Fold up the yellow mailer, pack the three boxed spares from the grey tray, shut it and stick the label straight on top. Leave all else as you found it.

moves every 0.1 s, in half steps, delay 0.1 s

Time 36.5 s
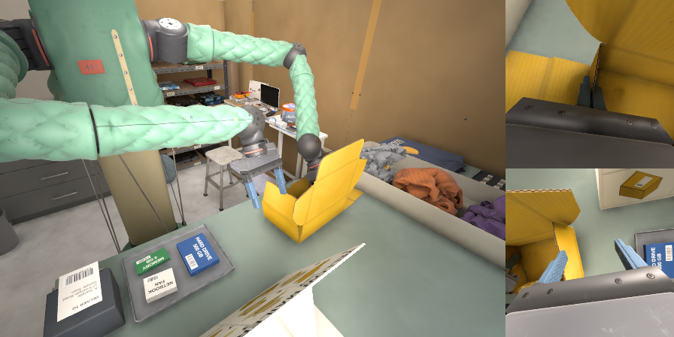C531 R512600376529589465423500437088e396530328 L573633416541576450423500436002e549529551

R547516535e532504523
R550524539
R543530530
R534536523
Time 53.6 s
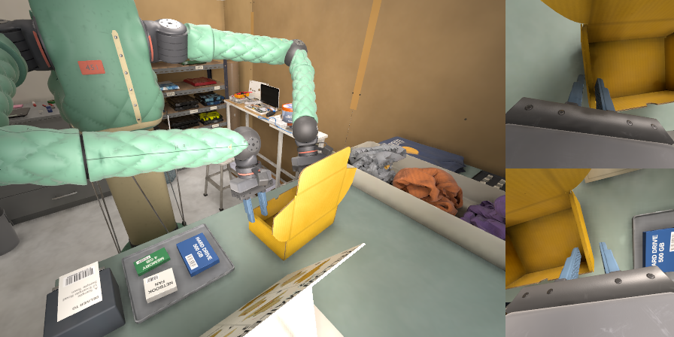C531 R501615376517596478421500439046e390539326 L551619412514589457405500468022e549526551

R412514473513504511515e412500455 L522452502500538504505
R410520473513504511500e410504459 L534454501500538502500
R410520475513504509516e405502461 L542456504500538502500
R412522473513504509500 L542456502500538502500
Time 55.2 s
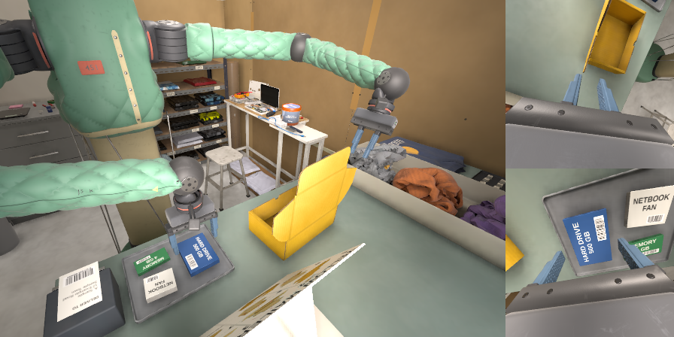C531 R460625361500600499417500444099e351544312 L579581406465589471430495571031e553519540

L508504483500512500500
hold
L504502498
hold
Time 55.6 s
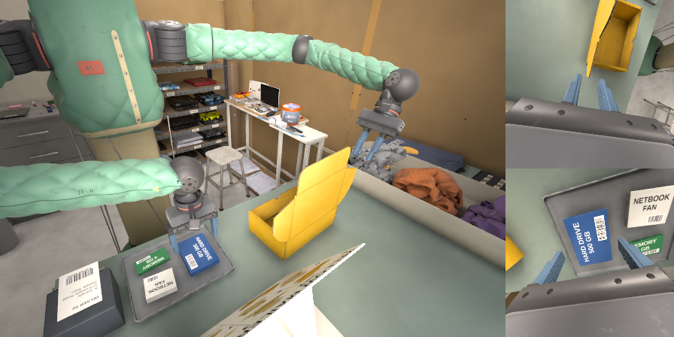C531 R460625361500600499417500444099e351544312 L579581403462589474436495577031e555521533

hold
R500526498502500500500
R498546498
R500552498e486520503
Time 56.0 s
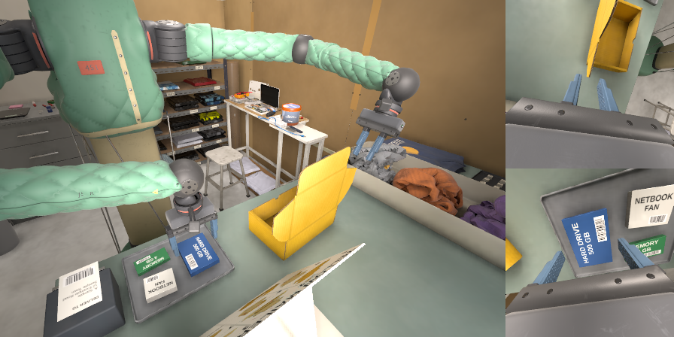C531 R460629361500600500417500444099e351545312 L579581403462589474436495577031e555521533

R502544500e490512501
R502534500 L504506500
R502522500
hold
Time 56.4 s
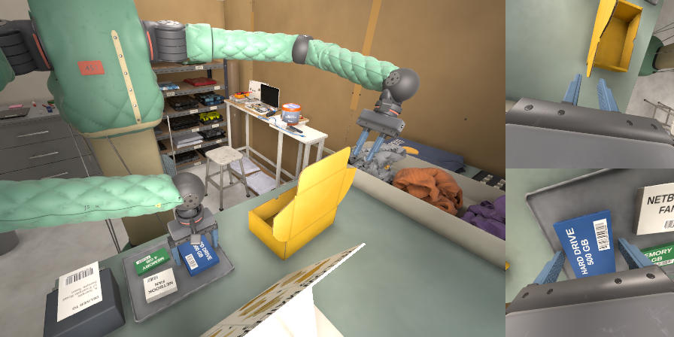C531 R460636361500600500417500444099e351549313 L580581403462589474436495577031e555521533

hold
R502504498500500500480
hold
hold
hold
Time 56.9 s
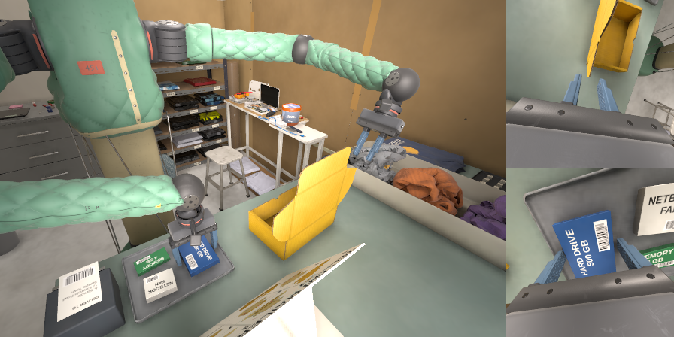C531 R460637361500600500417500444085e351550313 L579581403462589474436495577031e555521533

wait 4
R502502500
hold
hold
R512466503
R523432508
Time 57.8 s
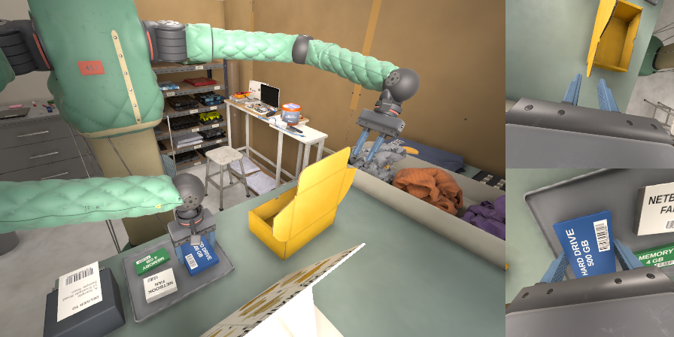C531 R460636361500600500417500444081e351550313 L580581403462589474436495577031e555521533

R547424515500498502500e528460497
R568438523500496502500e552464505
R586442524e563470512
R590450525500498500500e565474516 L504506498
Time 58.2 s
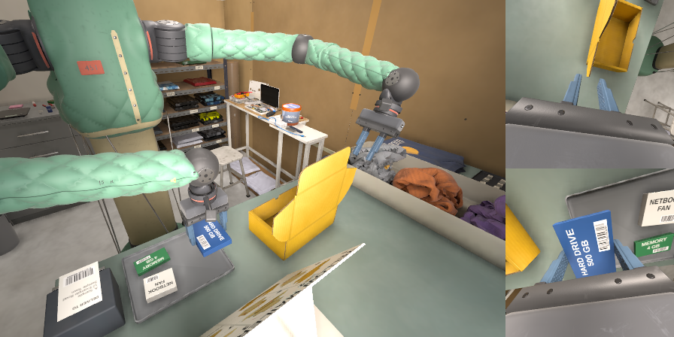C531 R471620365500600500418500443081e360542314 L579581403462589474436495577031e555521533

R590460527500496500500e564480520
R591470533e570486527
R594486541500498500500e577496536
R594502545500496500500e578502542
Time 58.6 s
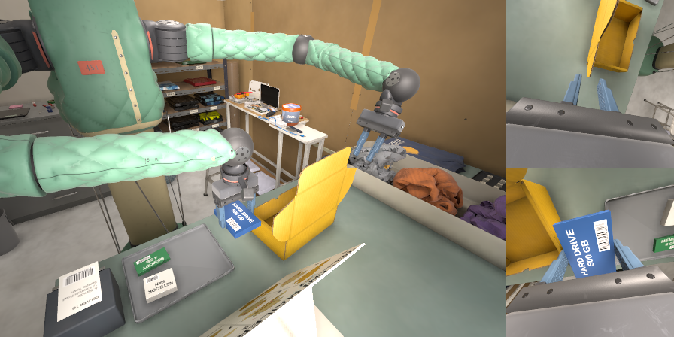C531 R490611372499600500419500441081e378539320 L580581403462589474436495577031e555521533

R596510547e576506546
R598510548500496498500e576506549
R596510547e575504553
R596508549
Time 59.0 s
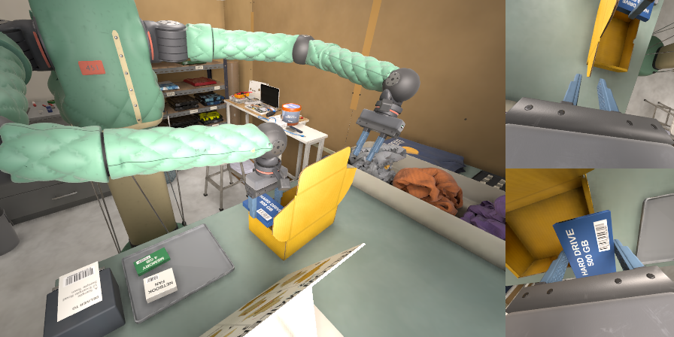C531 R511613382499600500421500439081e397540331 L580581403462589474436495577031e555521533

R594508549500496500500
R592510547
R586512542498498498500e559500560
R573510535498498498500e551496553
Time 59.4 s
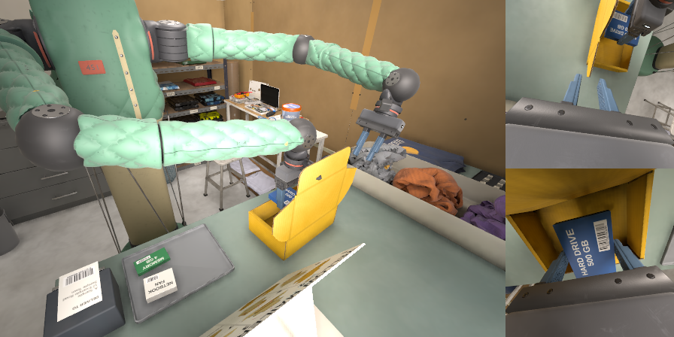C531 R531614393499600501422500438081e415542347 L580581403462589474436495577031e555520533

R552506523e533496535
R533506513e518498520
R516506504
R506504501
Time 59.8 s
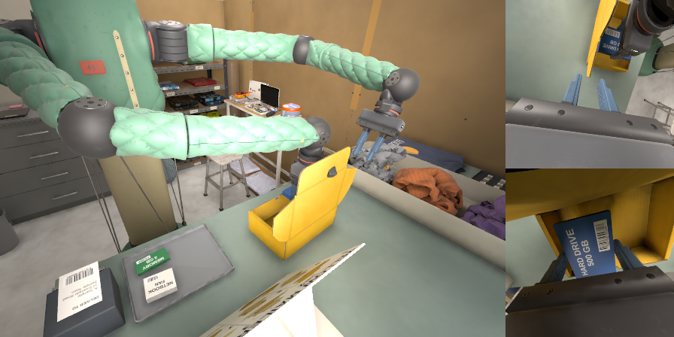C531 R540614398500600500422500437081e425542357 L580581403462589474436495577031e555520533

hold
hold
R506522499500498500500
R508544497
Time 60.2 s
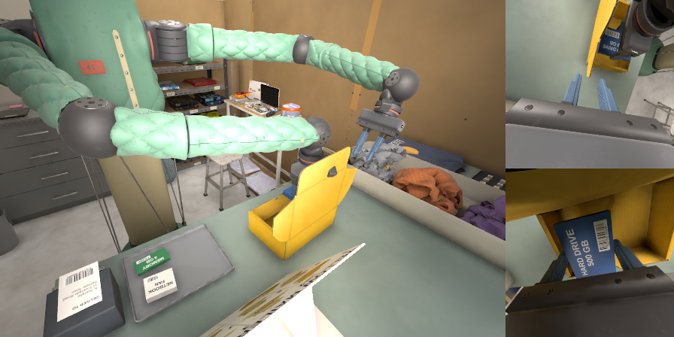C531 R540615398500600500423500437081e425542358 L579581403462589474436495577031e555520533

R506570497
R504584498e497536510
R502578500e495532508
R502562500e492526503
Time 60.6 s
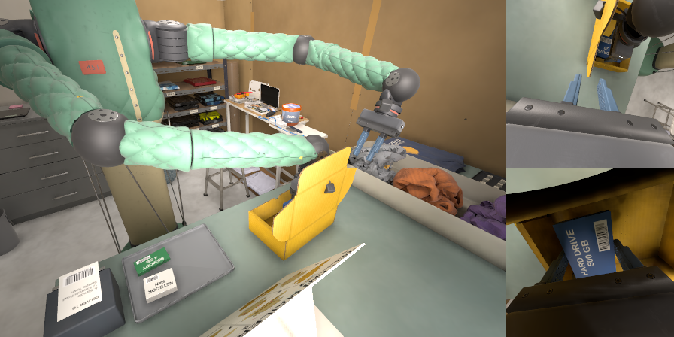C531 R541629397500600500423500436081e425548361 L580581403462589474436495577031e555520533

R502542500
R502528500500500500507
hold
R502506498
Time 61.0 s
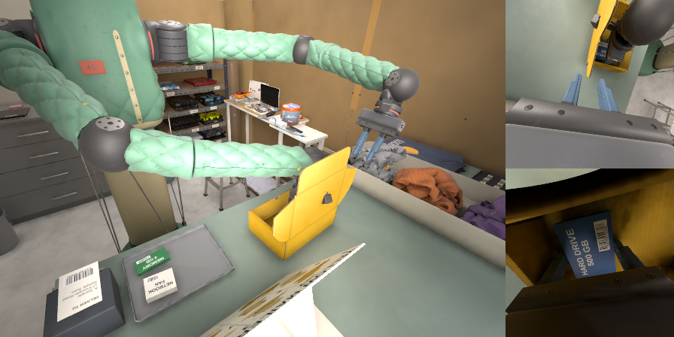C531 R541637397500600500423500436088e425553364 L579581403462589474436495577031e555520533

hold
hold
hold
R504460498
R504416498e493450465
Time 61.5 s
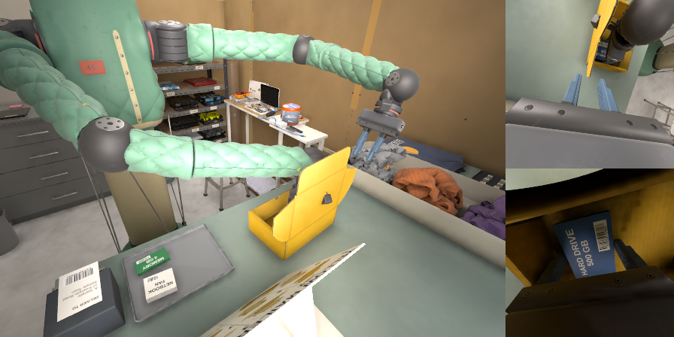C531 R541636397500600500423500436088e425553364 L580581403462589474436495577031e555520533

R500398496e490440459
R490410495502496502497e484448458
R462442480502484502500e460464438
R433478465500470500500e437480420
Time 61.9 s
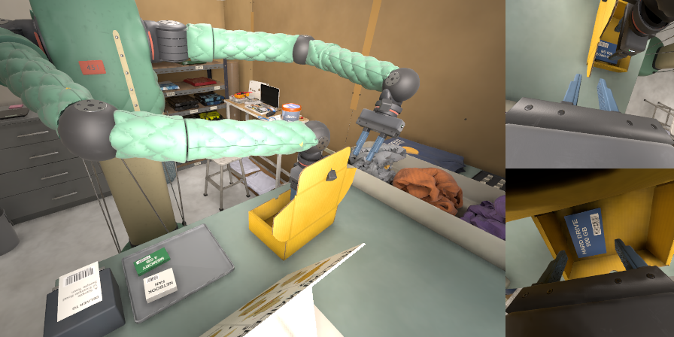C531 R539615396500600500425500434088e424543357 L579581403462589474436495577031e555520533

R414498454500464500500e418488410
R410500453502462502496e416488416
R412502455502462502500e419490424
R414502458500462502497e415488427
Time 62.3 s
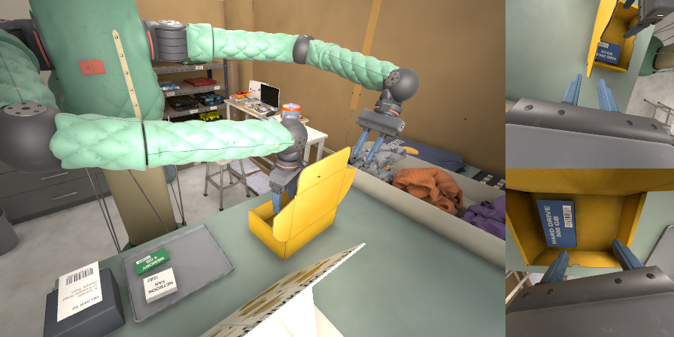C531 R520613387500600500445500417081e410539341 L579581403462589474436495577031e555520533

R414502458500464502500e412486431
R414502458500464502500e410486435
R410508457502462502500e404488436
R409512461502462502496e405488443
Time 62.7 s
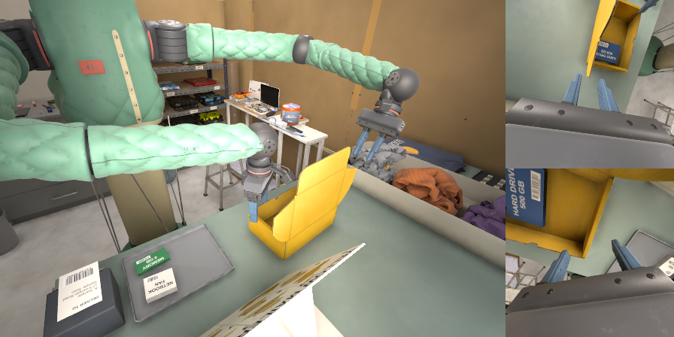C531 R501612378500600500470500405078e393537328 L580581403462589474436495577031e555520533

R409516463500462502500e406490449
R409520467500462502497e404492453
R410522471502464502500e408494459
R410524471502464500500e401492460
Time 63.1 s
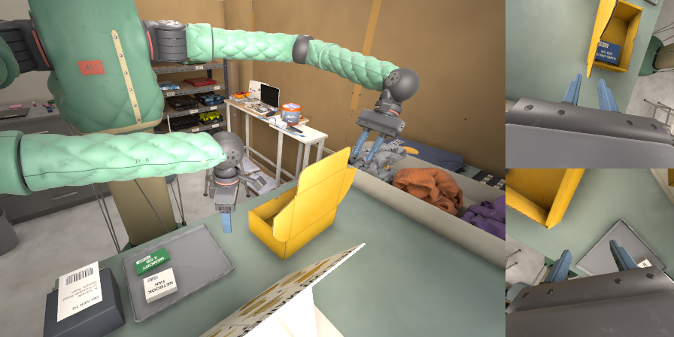C531 R480615370500600500498500400071e375535318 L579581403462589474436495577031e555520533

R410524471500464500500
R410524471500464502496
R410524471500464502500
R409524469500462502497e396488474
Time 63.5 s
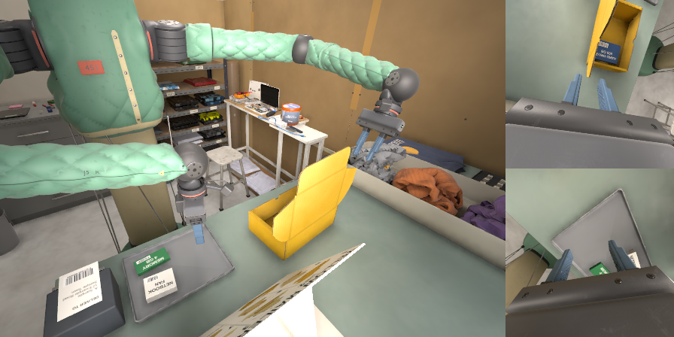C531 R460619364500600500525500403067e357534311 L579581403462589474436495577031e555520533

R409522469500462500500e394484478
R410522471500464500500e395484482
R418520474500468502500e401488486
R430520477502472502500e414490492
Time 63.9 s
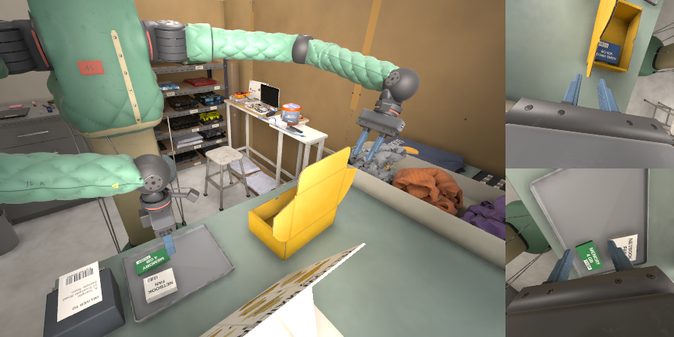C531 R440623358501600500550499414064e337531307 L579581403462589474436495577031e555521533

R453514483502480502500
R473510491500488502497
R490506495500494500497
R500504498500498500497
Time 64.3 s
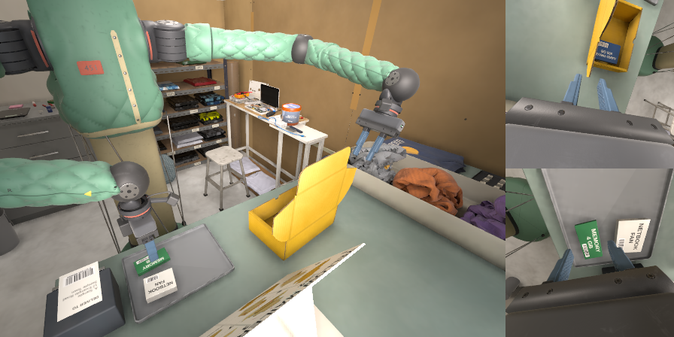C531 R430626355500600500562500421061e326530305 L579581403462589474436495577031e555521533

hold
hold
hold
hold
R500524496500502500500
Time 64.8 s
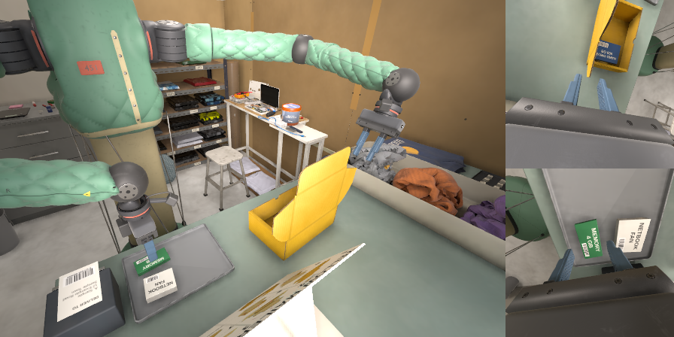C531 R430626355500600500562500421061e326530305 L579581403462589474436495577031e555521533

R499544492
R499550494
R500544498
R502532500
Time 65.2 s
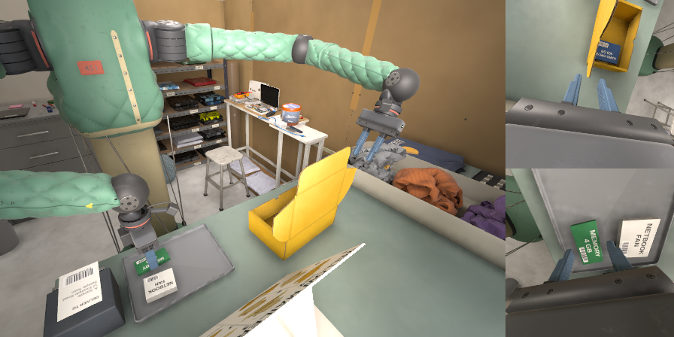C531 R430633354500600500561500421061e325534306 L579581403462589474436495577031e555521533

R502520500
hold
hold
R502502500500500500481
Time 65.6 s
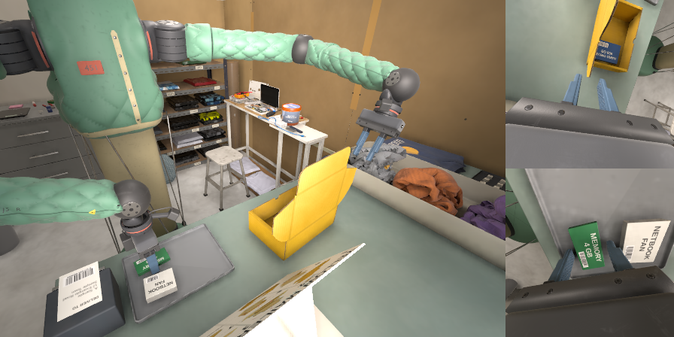C531 R430637354500600500561500421061e326537307 L579581403462589474436495577031e555521533

hold
R504504498
hold
hold
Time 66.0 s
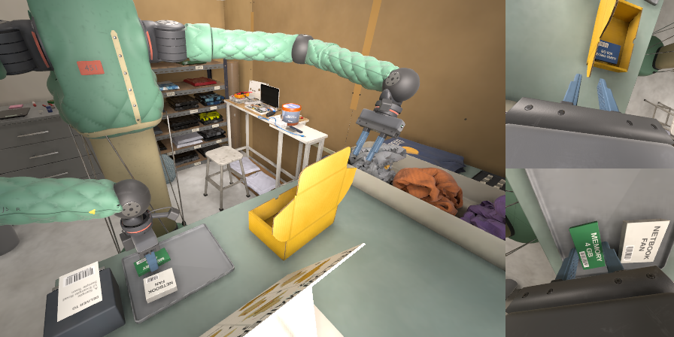C531 R430636354500600500561500421044e326537306 L579581403462589474436495577031e555521533

R502504500
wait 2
R514468505e494474495
R529436515500500502500
R556436527
R579458538
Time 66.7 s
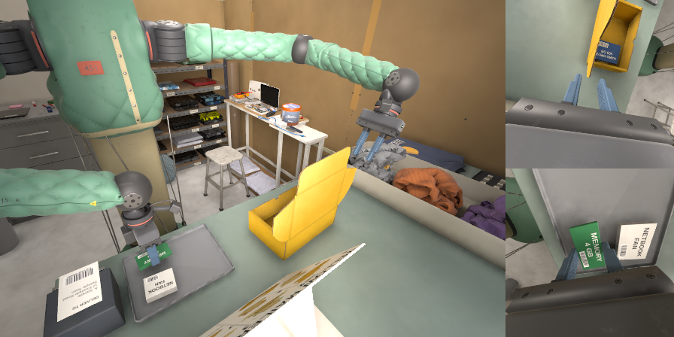C531 R432629356500600500561500421044e329532306 L579581403462589474436495577031e555521533

R594466541e576490507
R596470541500498500500e581488512
R594472541e579492516
R594474543e579490518
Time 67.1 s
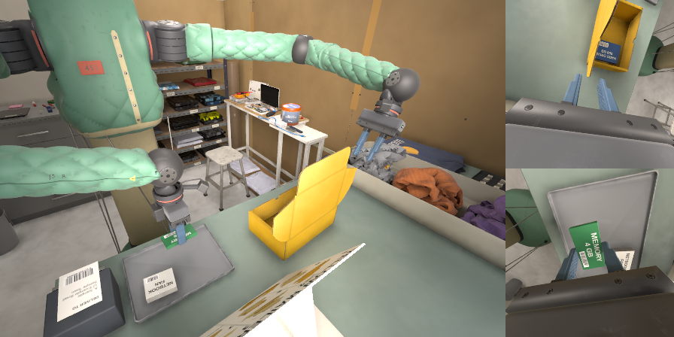C531 R451620364499600500562500421044e348530308 L580581403462589474436495577031e555521533

R592474543
R596472541
R599480540500498500500
R599490538e575498531
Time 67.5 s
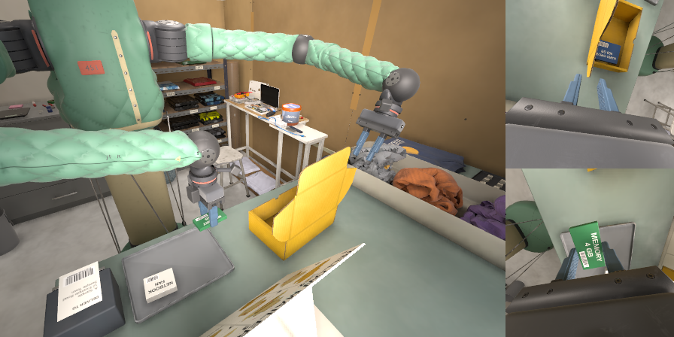C531 R471614374499600500562500422044e368529314 L579581403462589474436495577031e555521533

R601502534e575500535
R604508530e573506539
R604512528e570512543
R602514528e572510547
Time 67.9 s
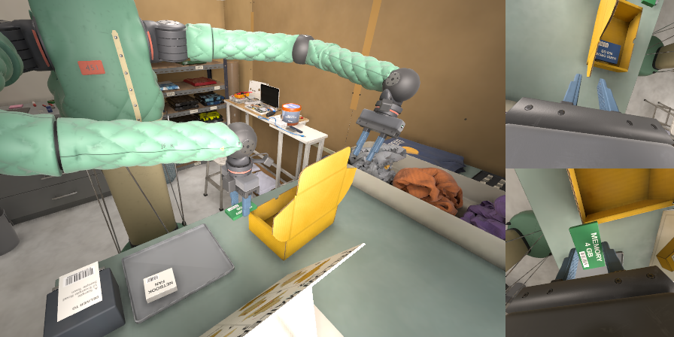C531 R493613381499600500563501422044e388530323 L580581403462589474436495577031e555520533

R594514525498498498500
R580510522
R557508514
R533508507500500500500
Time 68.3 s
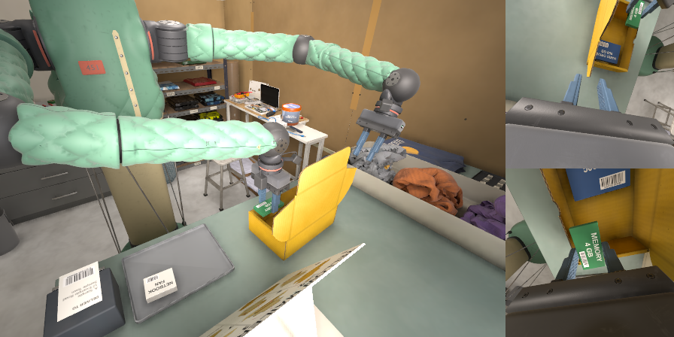C531 R513614387499600500563500423044e404533335 L580581403462589474436495577031e555520533

R516506502
hold
hold
hold
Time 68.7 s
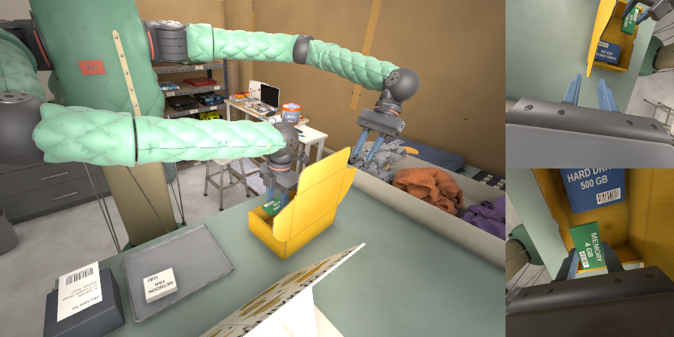C531 R517615388499600500563500423044e408534338 L579581403462589474436495577031e555520533

R500522500
R498544500
R500568500e490528499
R502582498e492534503
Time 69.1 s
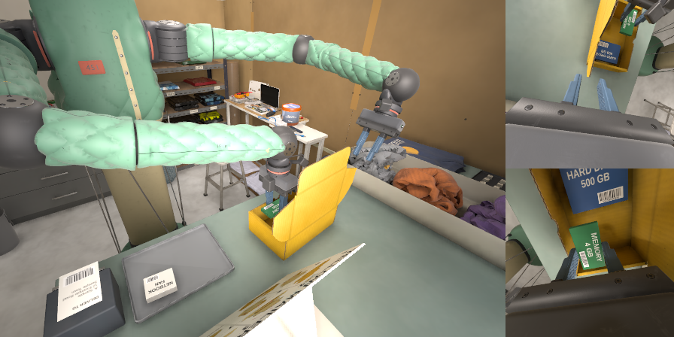C531 R516619388499600500563500423044e407537338 L580581403462589474436495577031e555520533

R502578500e493536505
R504560500e492528503
R504542500e492518499
R502526500500500500507e490508495
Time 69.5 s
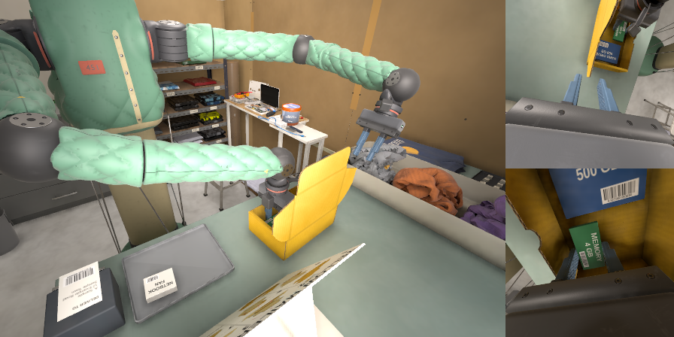C531 R516634388499600500563500423044e408544341 L580581403462589474436495577031e555520533

hold
hold
hold
hold
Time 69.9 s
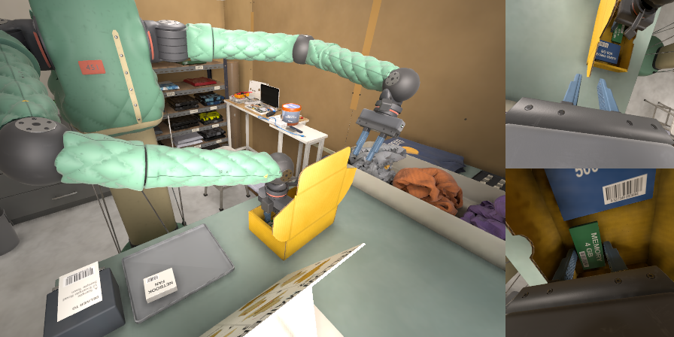C531 R516637388500600500563500423051e408546342 L579581403462589474436495577031e555520533

hold
R504462500
R502418498
R500400496e483438468
R497408494500502498503e481440468
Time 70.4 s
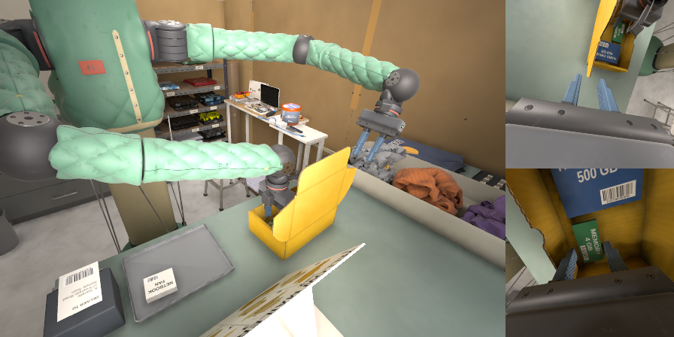C531 R516628388500600500563500423051e408541340 L580581403462589474436495577031e555520533

R484438478500514498500e464456460
R469476463500528496506
R460496454500536496500
R458500452498536496500
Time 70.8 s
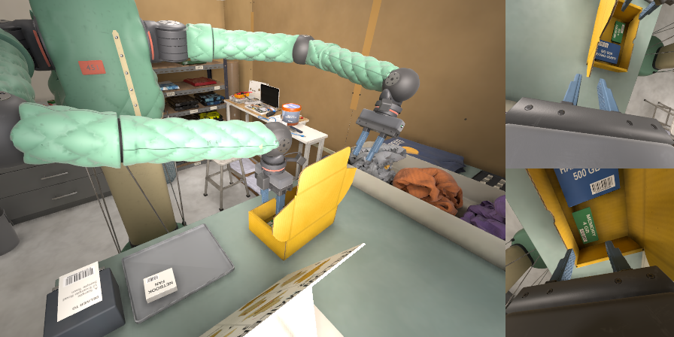C531 R512614384502600500555498416057e402533333 L579581403462589474436495577031e555521533

R458500454498536496500
R458500454499536494505e436490458
R458504458501536494500
R454506457500536496503
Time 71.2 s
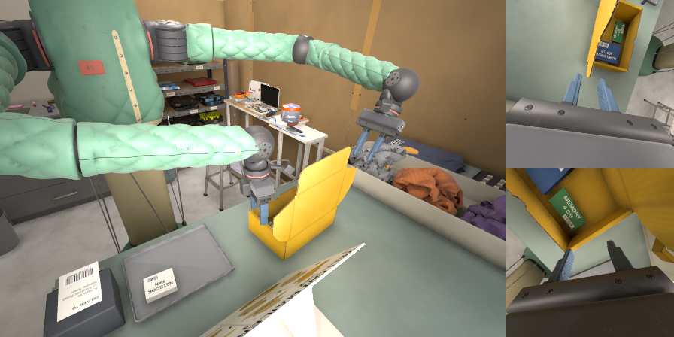C531 R502613374506600498530496405062e390532325 L579581403462589474436495577031e555520533

R451512463498536496500
R449514465498536496503
R449516467498534496500e431504469
R449516467498534496500e430502471
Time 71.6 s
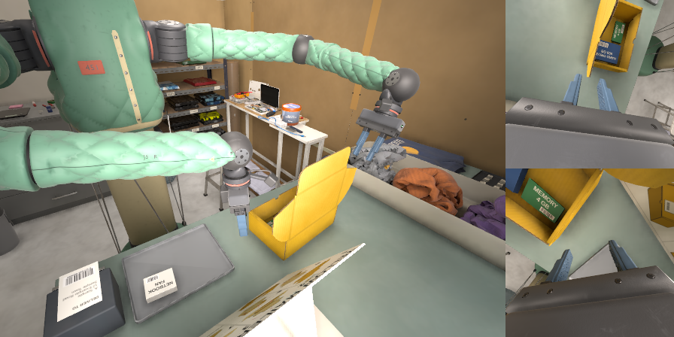C531 R491614366509599495503494400068e377534318 L579581403462589474436495577031e555520533

R449516469501536494500e426508473
R447518467501536494505e424510475
R447516467498534496500e426508477
R447516467498536496503e426506479
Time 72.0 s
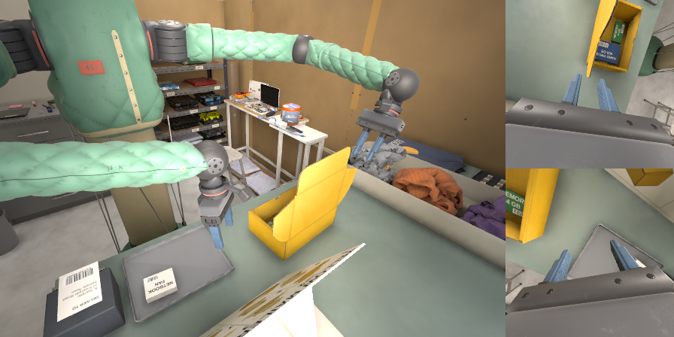C531 R479617359512599492476495403073e364535313 L579581403462589474436495577031e555520533

R449518469498536496500
R449518469498536496503
R447518469500536496500
R449516467501534494500
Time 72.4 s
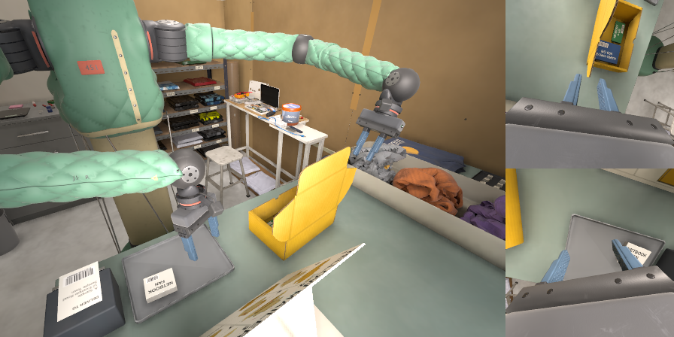C531 R467619352512598487450495413079e351538310 L579581403462589474436495577031e555520533

R447516467499534494500e423508489
R447516467498536496505e427506491
R449516467498536496500e426506493
R449516467498536496503
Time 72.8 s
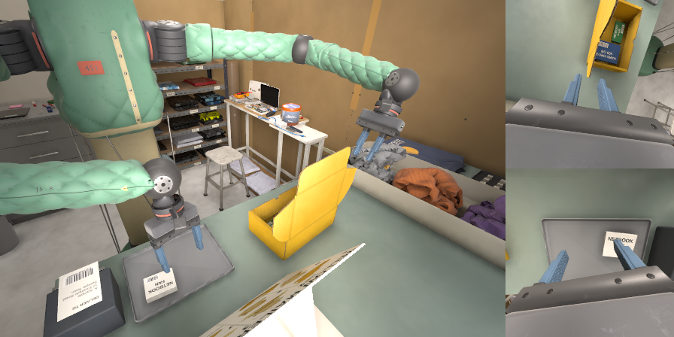C531 R455622345513598483429497429084e338541308 L579581403462589474436495577031e555521533

R455514472498532496500
R460514474500528496500
R474512481500520498500
R485508489500512498500
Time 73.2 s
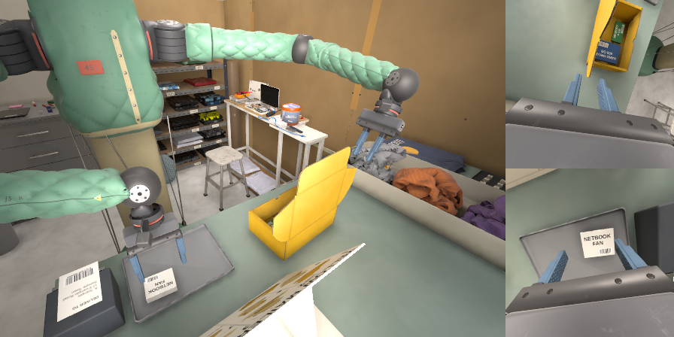C531 R444625339512597480414500449087e326543308 L579581403462589474436495577031e555521533

R494506495
hold
hold
R500522500500502502500
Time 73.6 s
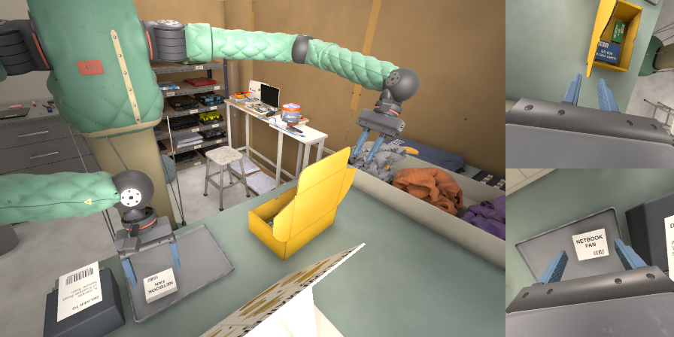C531 R442625337512597479411501454087e323544308 L580581403462589474436495577031e555521533

R496542500e484512502
R496550500e485516505
R500542498e485514505
R502532498
